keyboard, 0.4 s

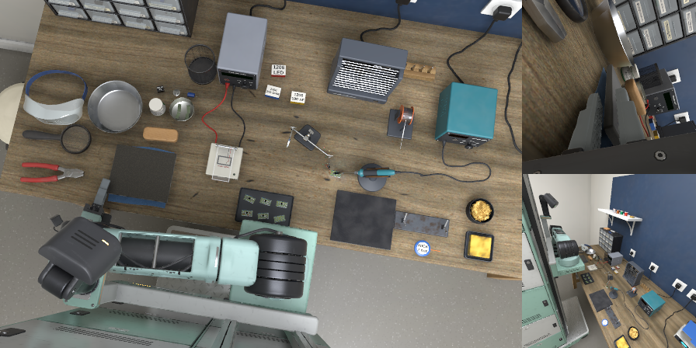R -397 1422 216, 25 15 96, 21 -97 10, 16. Camera 2300, 2 99 17, 100 -2 0

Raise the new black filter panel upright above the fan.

> a1 r2 i2 j14 z6
